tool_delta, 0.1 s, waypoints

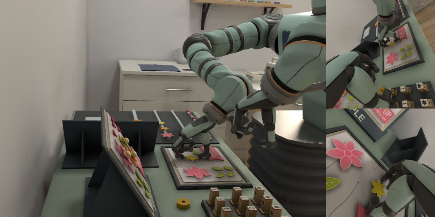R 88 345 804, 0 100 -1, -99 0 -16, 22, tips 14 16 90, 14 63 91, 5 37 59. L 170 218 594, 0 100 0, 61 0 -79, 25, tips 13 -13 91, 13 -65 92, 6 -36 63. Base. Camera 1152, 1 26 97, 100 -5 0

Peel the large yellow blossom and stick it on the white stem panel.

R500500500500500500501t500500500i500503500m500500503 L499500501500500500501t501500500i500500500m500500500 B500501500
